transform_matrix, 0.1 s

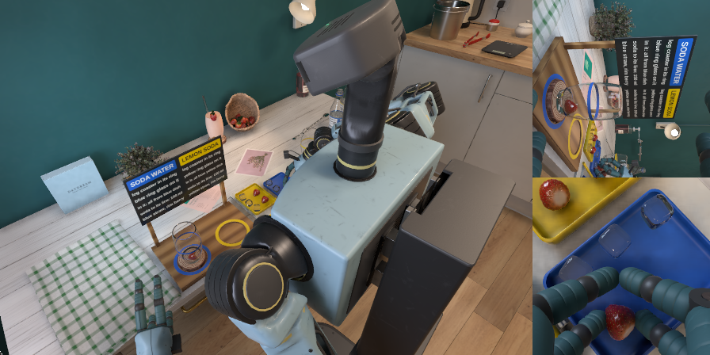R 422 -290 37, 36 35 -87, 69 -72 0, 0, tips 19 -9 128, 19 6 127, -19 17 130, -19 -18 131. L 312 308 166, 86 -51 -7, 3 -8 100, 112, tips 19 66 131, 19 -66 131, -19 -66 131, -19 66 131. Base. Camera -126 384 823, 53 -54 -65, -73 -68 -4
right matrix: 0.622 0.695 0.361 0.422 0.603 -0.719 0.345 -0.290 0.499 0.003 -0.866 0.037; gripper: 0.000; thumb: 0.019 -0.009 0.128; index: 0.019 0.006 0.127; middle: -0.019 0.017 0.130; ring: -0.019 -0.018 0.131
left matrix: 0.511 0.033 0.859 0.312 0.858 -0.079 -0.508 0.308 0.052 0.996 -0.069 0.166; gripper: 0.112; thumb: 0.019 0.066 0.131; index: 0.019 -0.066 0.131; middle: -0.019 -0.066 0.131; ring: -0.019 0.066 0.131
base: 0.000 0.000 0.000

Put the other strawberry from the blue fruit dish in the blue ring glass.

right matrix: 0.622 0.695 0.361 0.422 0.603 -0.719 0.345 -0.290 0.500 0.003 -0.866 0.037; thumb: 0.019 -0.008 0.128; middle: -0.019 0.005 0.126; ring: -0.019 -0.006 0.126
left matrix: 0.511 0.033 0.859 0.312 0.858 -0.080 -0.508 0.308 0.052 0.996 -0.069 0.166
